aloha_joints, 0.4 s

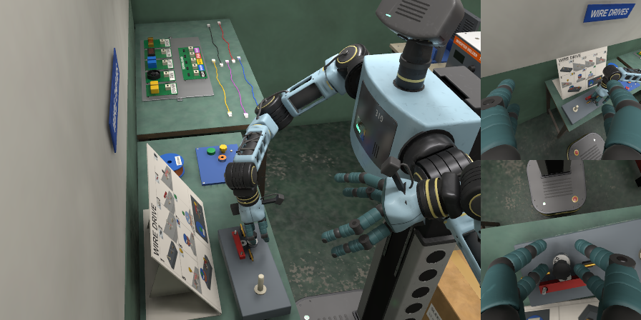R joints 48 18 -71 91 64 -98 -16, 376 -21 89, -24 3 -97, 13 99 0, 35, tips 19 -26 131, 19 25 131, -19 26 131, -19 -25 131. L joints -23 57 84 139 -67 90 -83, 328 332 510, 74 -44 -51, -45 -89 10, 112, tips 19 66 131, 19 -66 131, -19 -66 131, -19 66 131. Torso joints 785. Base. Camera 596 837 1056, -15 -77 -62, -98 18 1
[-0.395, 0.996, 1.462, 2.418, -1.164, 1.567, -1.445, 1.00, 0.019, 0.066, 0.131, 0.019, -0.066, 0.131, -0.019, -0.066, 0.131, -0.019, 0.066, 0.131, 0.846, 0.315, -1.237, 1.590, 1.120, -1.704, -0.284, 0.31, 0.019, -0.026, 0.131, 0.019, 0.025, 0.131, -0.019, 0.026, 0.131, -0.019, -0.025, 0.131, 0.785, 0.000, 0.000, 0.000]

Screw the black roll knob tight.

[-0.395, 0.997, 1.462, 2.418, -1.163, 1.568, -1.444, 1.00, 0.019, 0.066, 0.131, 0.019, -0.066, 0.131, -0.019, -0.066, 0.131, -0.019, 0.066, 0.131, 1.010, 0.253, -1.453, 1.553, 1.108, -1.760, -1.224, 0.31, 0.019, -0.026, 0.131, 0.019, 0.025, 0.131, -0.019, 0.026, 0.131, -0.019, -0.025, 0.131, 0.785, 0.000, 0.000, 0.000]
